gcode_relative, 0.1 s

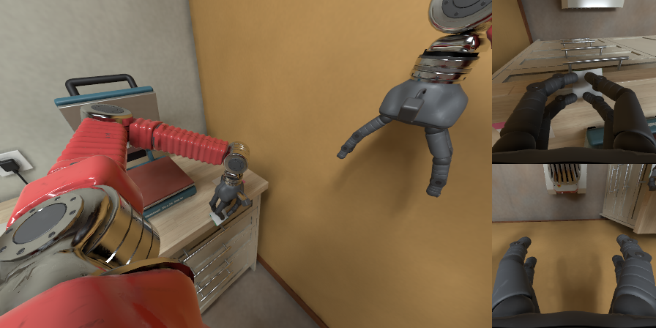R 463 85 1227, 0 0 -100, 0 100 0, 126, tips 18 -74 147, 18 74 147, -18 74 147, -18 -74 147. L 308 423 920, -15 15 -98, -99 5 16, 9, tips 18 23 147, 18 -2 143, -18 -2 142, -18 23 147. Camera 83 65 1421, 55 60 -58, 74 -67 0

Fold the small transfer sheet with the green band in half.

T2 G91 G1 X0.0 Y0.7 Z1.0 A-3.0 B0.2 C0.0 S9.7
